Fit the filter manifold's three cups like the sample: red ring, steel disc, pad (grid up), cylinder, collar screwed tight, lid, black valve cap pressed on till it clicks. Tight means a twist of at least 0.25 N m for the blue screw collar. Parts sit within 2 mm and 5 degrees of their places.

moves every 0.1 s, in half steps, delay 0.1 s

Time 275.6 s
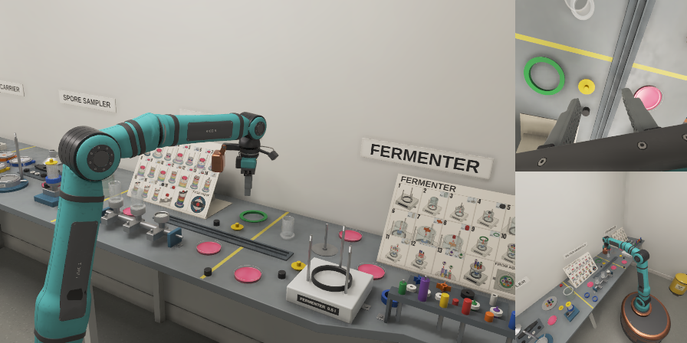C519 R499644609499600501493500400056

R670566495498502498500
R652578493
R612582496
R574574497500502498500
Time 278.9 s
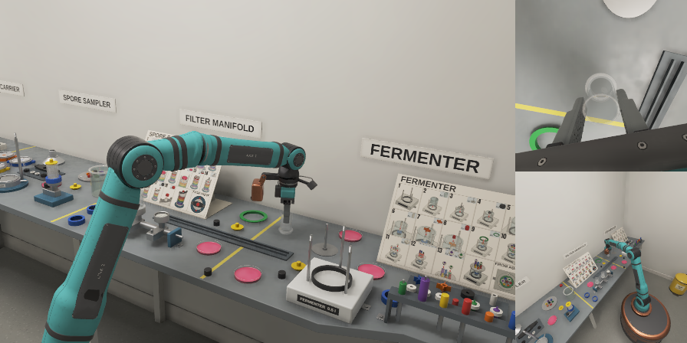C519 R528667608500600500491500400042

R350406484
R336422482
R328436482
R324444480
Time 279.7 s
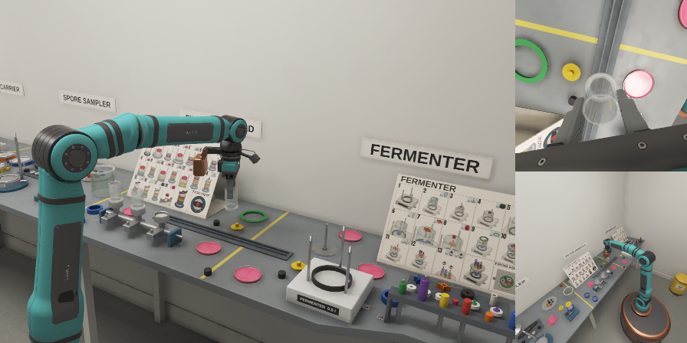C519 R477645603500600500491500400042

R319456480
R317462479
R319474481
R325502480
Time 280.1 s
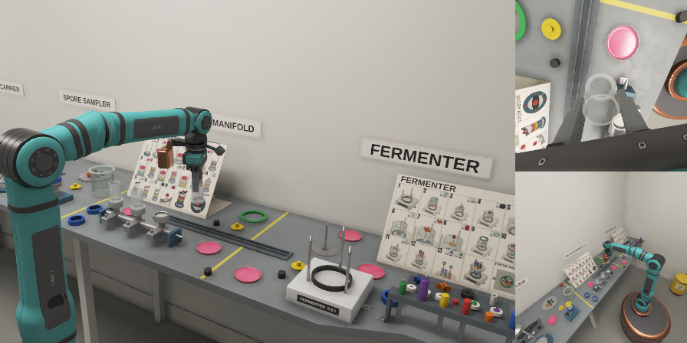C519 R449638600500600500490500400042

R340528481
R378550485
R419556489
R459542496
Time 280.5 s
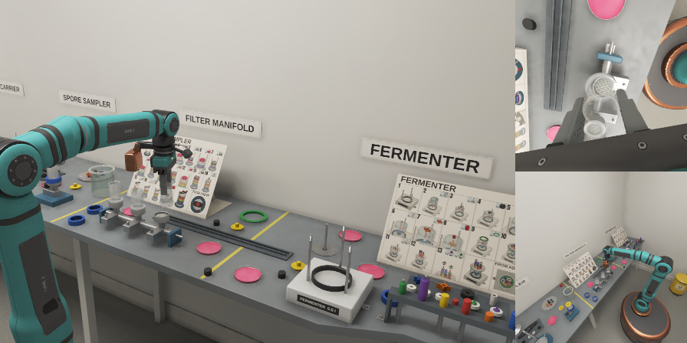C519 R425642597500600500490500400042

hold
hold
R498500498
hold
hold
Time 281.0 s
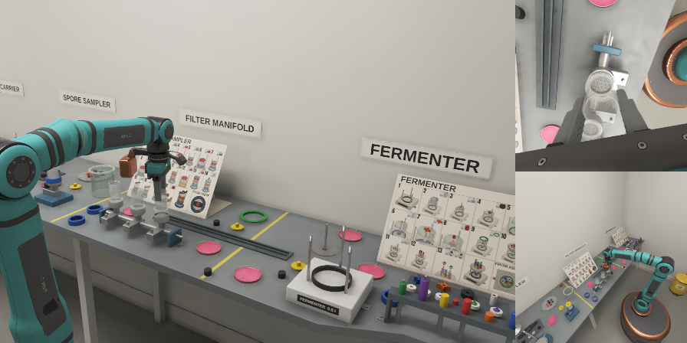C519 R422647597500600500491500400042

R500498498
R500500498
R500508498
R502516498
R502524498
R500526496
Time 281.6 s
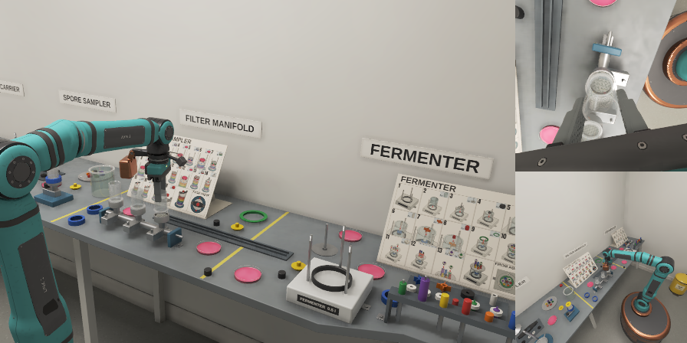C519 R422648597500600500491500400042

hold
R498508498500500500514
hold
hold
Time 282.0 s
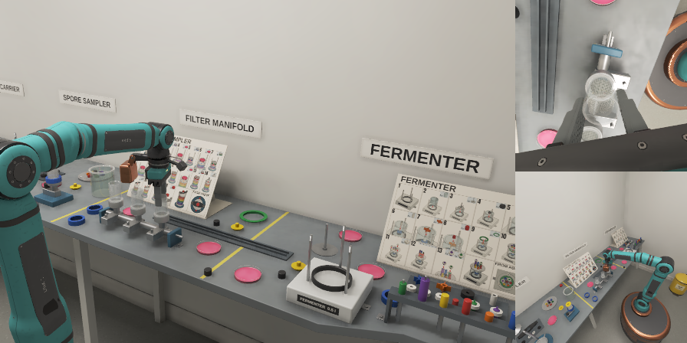C519 R422651597500600500491500400046

hold
R500494498
R500474498
R502450496500502500500
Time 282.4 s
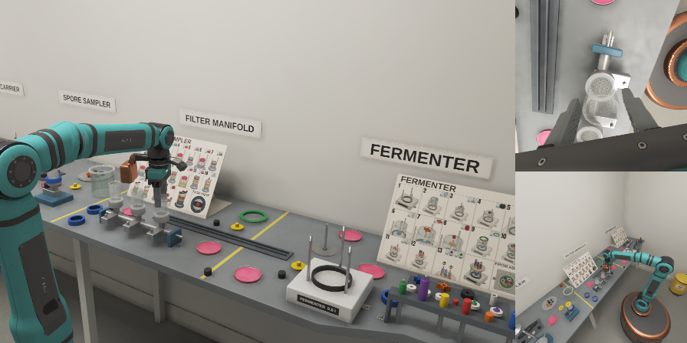C519 R422652597499600500491500400056

R513420491500508500500
R534402481500516500500
R575402464500534500500
R612416446500552498518
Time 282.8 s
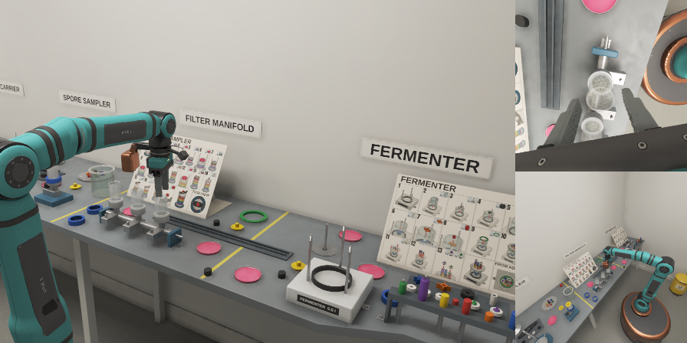C519 R425640596499600500486500401056

R644440429500568498500
R662462421500576498500
R668480416500580500500
R672494414499582498500
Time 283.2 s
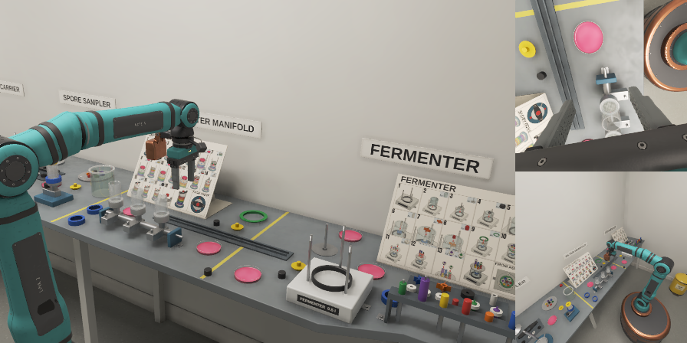C519 R447630586499600500452500412074

R672500413499584498500
R673504416499586498500
R672504415499586499500
R673504415498588499500
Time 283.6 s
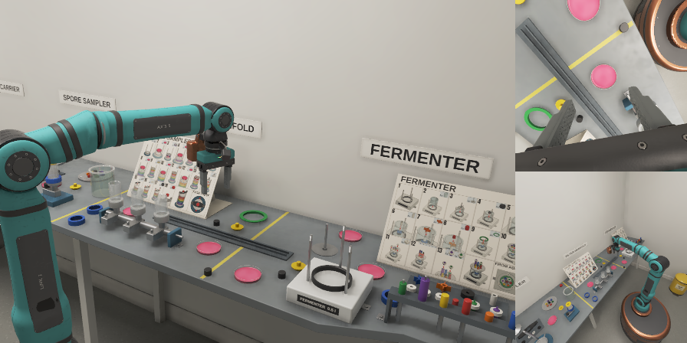C519 R470630574499600501422500438074

R673502414498588499500
R674502415499586497500
R674502417499584497500
R673504418498580498500
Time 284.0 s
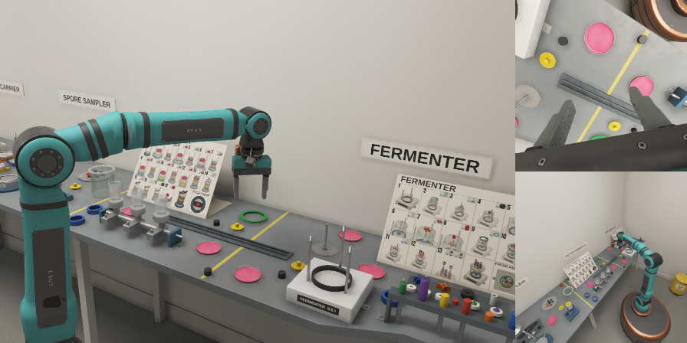C519 R497630561499600501402499481074

R673504419498576498500
R673504418498572498500
R674504419498566498500
R674504421498562499500
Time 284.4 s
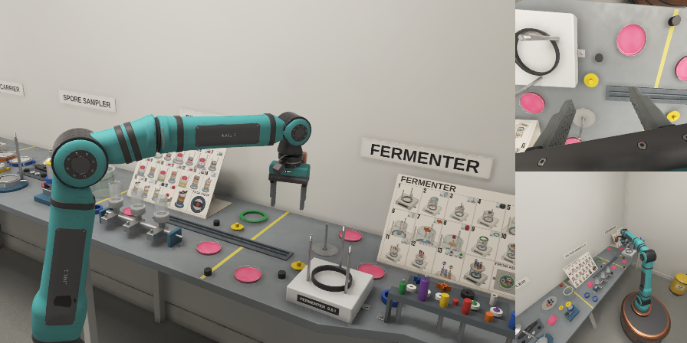C519 R528631547499600501404499528074

R674504421497558499500
R673504422499556498500
R674504422499556498500
R674506424499556498500
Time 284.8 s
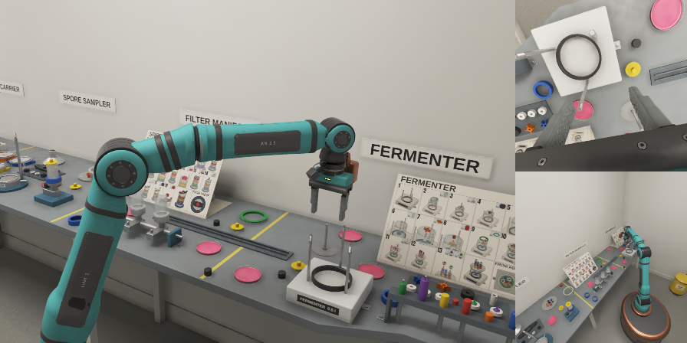C519 R556631535499600501418499558074

R673512424499558498500
R670522426499558499500
R660544429499558499500
R641562434498556499500
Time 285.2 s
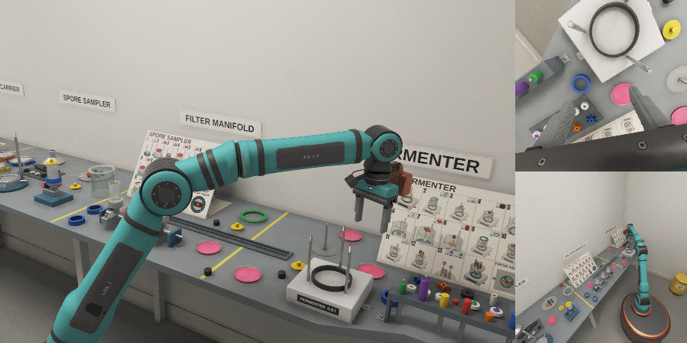C519 R584633523500600501440499580074

R605574451498544499500
R566570469498530499500
R529548485
hold
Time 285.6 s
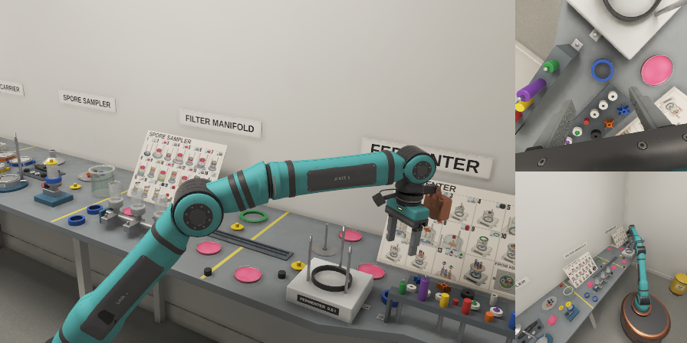C519 R600643515499600500460499592074

hold
hold
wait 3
R497496503
hold
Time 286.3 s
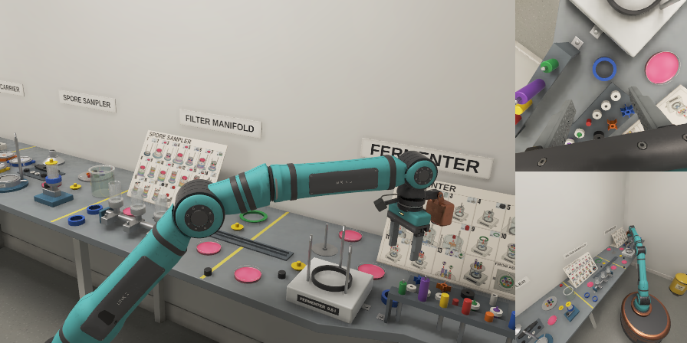C519 R601647514500600500462500592074

hold
R494476504
R488458508
R474450526
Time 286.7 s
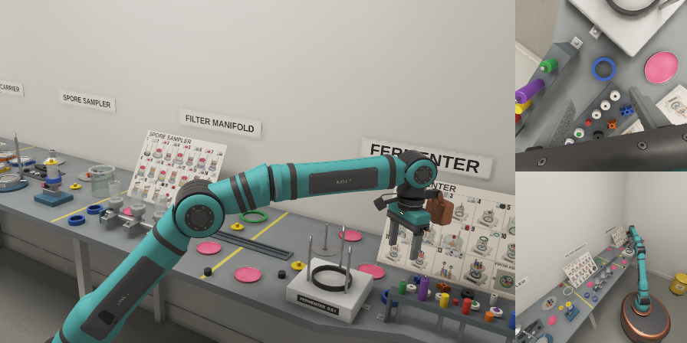C519 R601646515500600500462500592074

R459462541
R452502554
R456546549
R477596525
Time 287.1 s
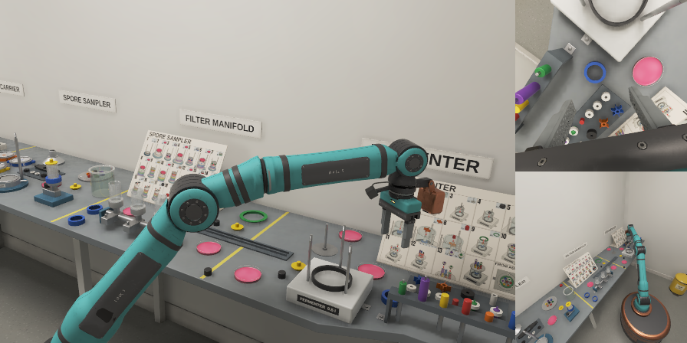C519 R596642521500600500462500592074

R500628496
R523646471
R533644457
R530622460
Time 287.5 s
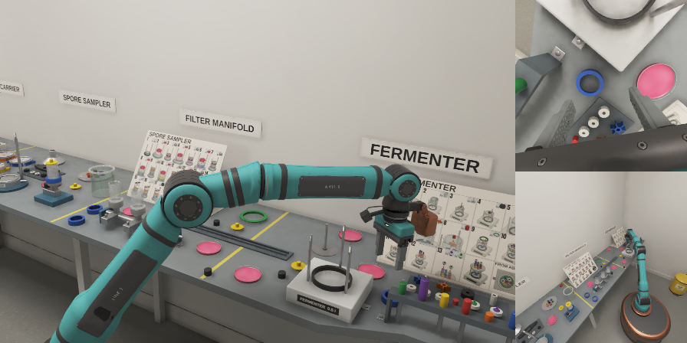C519 R596661521500600500462500592074

R518592473
R507554488
hold
hold
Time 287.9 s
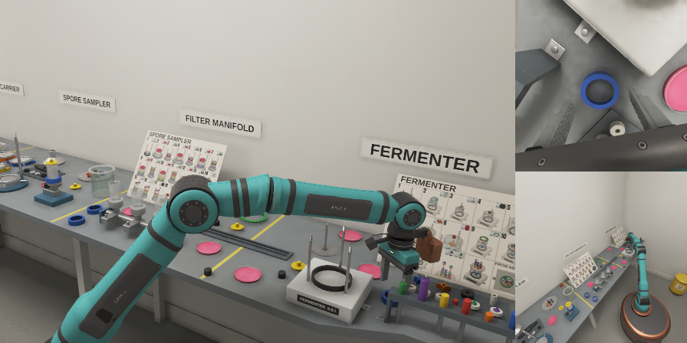C519 R599677517500600500462500592074

hold
R498496499
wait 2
R498512499
R498526499
R498540499
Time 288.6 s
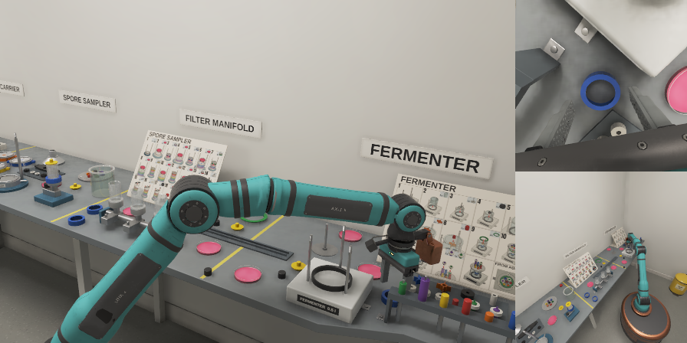C519 R600678516500600500462500592074

R498542499
R498530499
R498516499500500500460
R498502499500500500460
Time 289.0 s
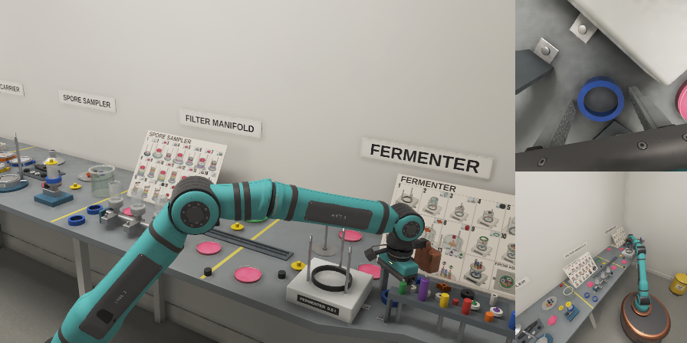C519 R600684516500600500462500592073

R497498501500500500460
R497498501501500498490
R497494501501500498490
R496474500500500500490
R494446500500498500500
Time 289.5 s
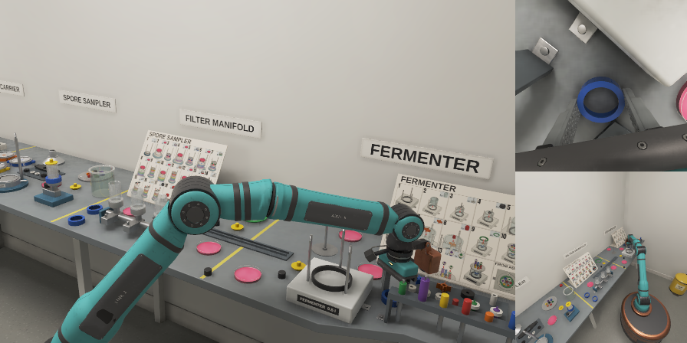C519 R600685516500600500462500592058

R480402500500490500500
R463364500500476500500
R436342503500458500500
R415334507500442500500
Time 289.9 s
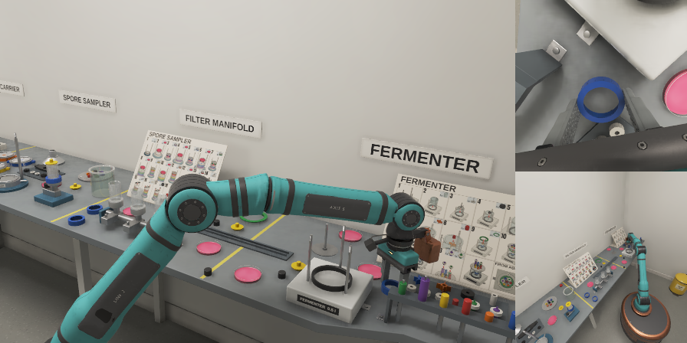C519 R598673516500600500458500591058

R397340514500428500500
R385346522500418500500
R374358534500408500500
R366368543500402500500
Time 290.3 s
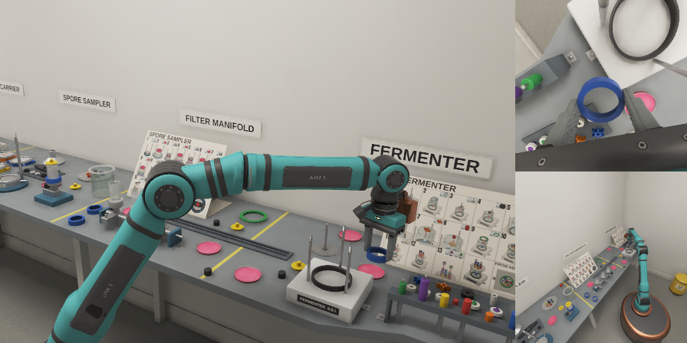C519 R583648518500600500429500570058

R358386557501392502500
R350404567499386503500
R341428577499380503500
R335448584500376502500
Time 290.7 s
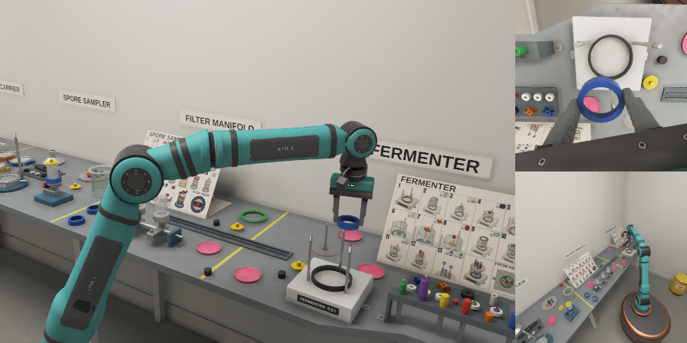C519 R562629526500600500402500520058

R333468589500376502500
R332480591500378502500
R331492592499382502500
R330500591502386501500
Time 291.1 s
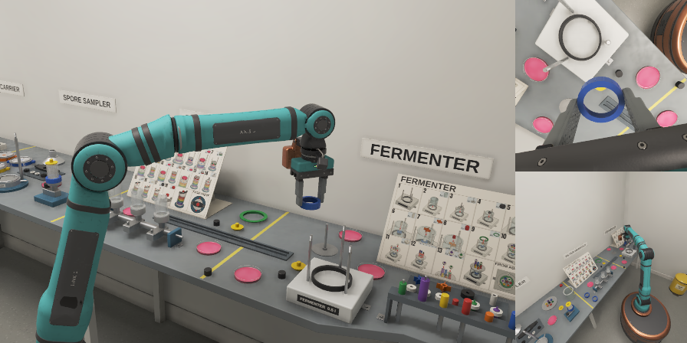C519 R536622539500600500411500454058

R330506592502392501500
R330510591501398501500
R329512591501408502500
R327514589501416502500
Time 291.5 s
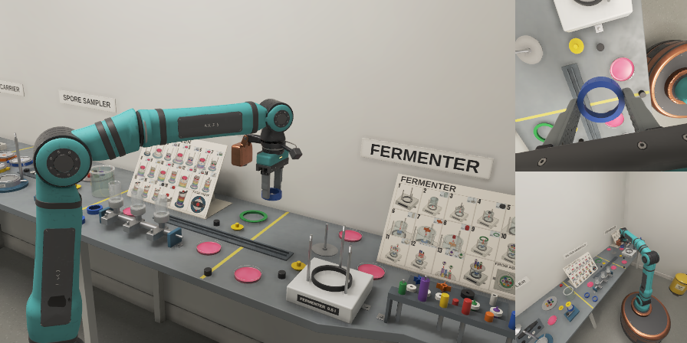C519 R510623554501600500454500411058

R327512587501426502500
R327512586500432502500
R325512585500438502500
R327512584500442502500
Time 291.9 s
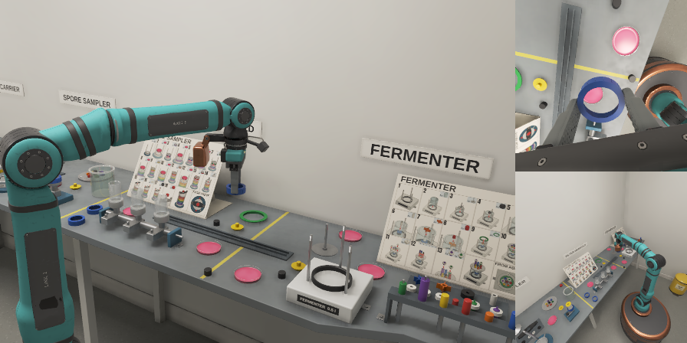C519 R486625566500600500492500400058

R325510583500444502500
R325508584502442502500
R325512583502438502500
R328518581501432502500
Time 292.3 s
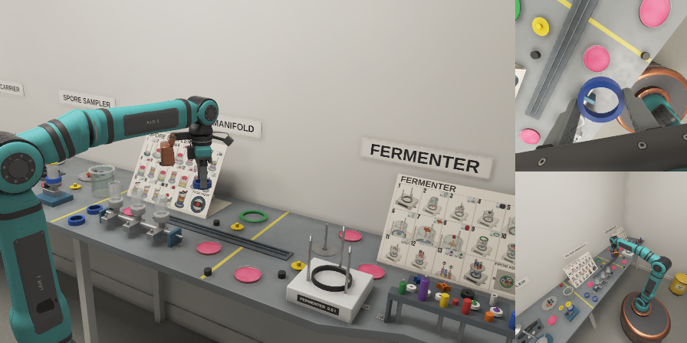C519 R456627581500600499528499404058

R339538576502422501500
R357556566502416501500
R395568549502426501500
R432568529500446503500
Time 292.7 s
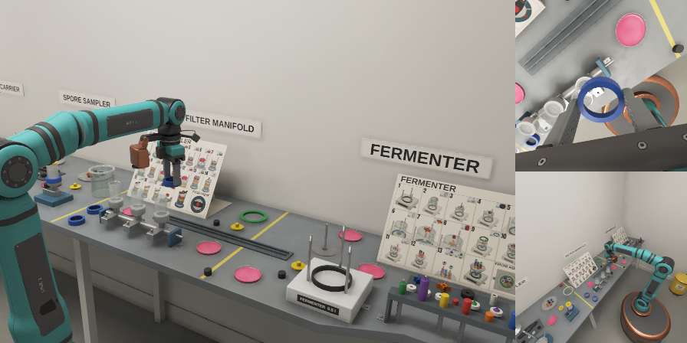C519 R430632593501600500564499423058

R467548515500470503500
R485526507
hold
hold
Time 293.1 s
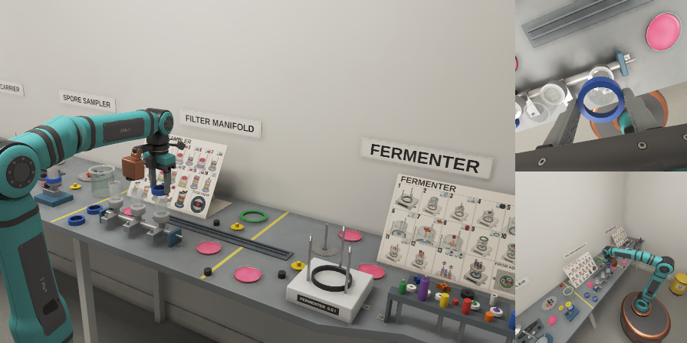C519 R422640597500600500580500441058

hold
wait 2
R500498497
R502500496
hold
